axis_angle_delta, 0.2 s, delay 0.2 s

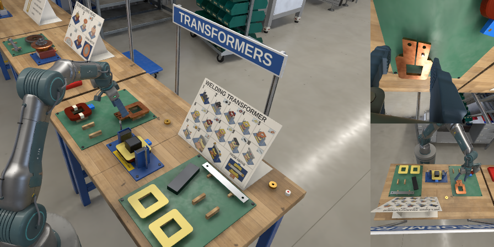R 573 465 73, 31 18 -93, -3 98 18, 82. Base. Camera 124 -666 929, 48 61 -63, 81 -59 4

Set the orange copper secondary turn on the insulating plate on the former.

position: 0.2 0.2 -1.3; rotation: -0.13 -0.31 0.94 3.2
base: 0.0 0.0 0.0
